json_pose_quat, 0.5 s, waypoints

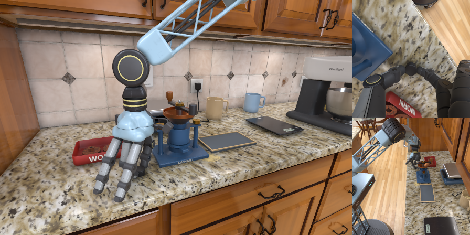R 465 587 938, 1 0 -100, -85 52 0, 26, tips 0 -26 175, 30 119 162, 0 23 177, -30 119 162. Camera 24 553 1234, 94 -15 -31, -16 -99 2
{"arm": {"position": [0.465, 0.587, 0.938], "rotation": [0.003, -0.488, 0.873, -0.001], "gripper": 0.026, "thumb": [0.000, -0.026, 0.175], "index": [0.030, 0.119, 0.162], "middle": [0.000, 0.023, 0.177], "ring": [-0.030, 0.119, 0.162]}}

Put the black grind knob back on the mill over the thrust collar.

{"arm": {"position": [0.465, 0.587, 0.977], "rotation": [0.002, -0.502, 0.865, 0.000], "gripper": 0.011, "thumb": [0.000, -0.010, 0.170], "index": [0.030, 0.109, 0.169], "middle": [0.000, -0.002, 0.168], "ring": [-0.030, 0.104, 0.172]}}
